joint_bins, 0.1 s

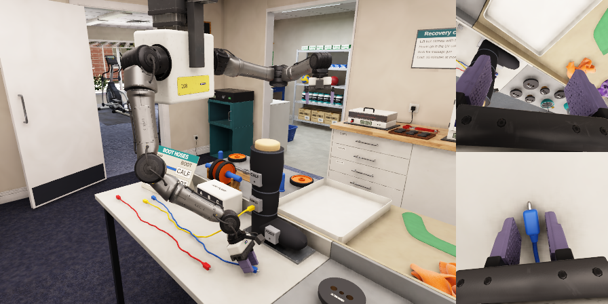R joints 14 17 -43 59 7 -35 35, 481 -205 820, 48 4 -87, 9 -100 0, 34. L joints 62 61 -52 105 80 -100 142, 509 371 1334, 8 -5 -100, 97 24 7, 94. Torso joints 723. Base. Camera 890 -985 1517, -52 80 -30, 84 54 0

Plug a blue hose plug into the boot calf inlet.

128 128 128 128 128 128 128 2 128 128 128 128 128 128 128 255 128 128 128 128
